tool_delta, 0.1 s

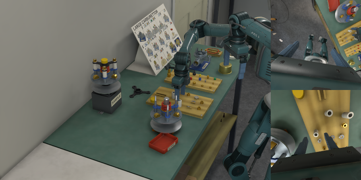R 201 1117 1781, 0 100 0, 50 0 86, 56. L 377 806 1477, 0 100 0, -30 0 96, 110. Base. Camera 1198, -1 52 85, 100 2 0

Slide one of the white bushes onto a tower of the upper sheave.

R500500509500500501478 L500500500 B500500500
